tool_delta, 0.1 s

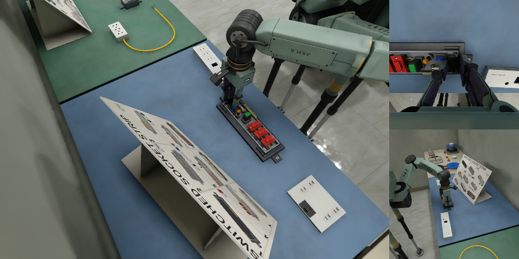R 107 587 463, 0 100 0, -52 0 85, 26. Base. Camera 632, -2 86 51, 100 2 0

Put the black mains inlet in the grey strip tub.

R500500493500500500508 B500500500
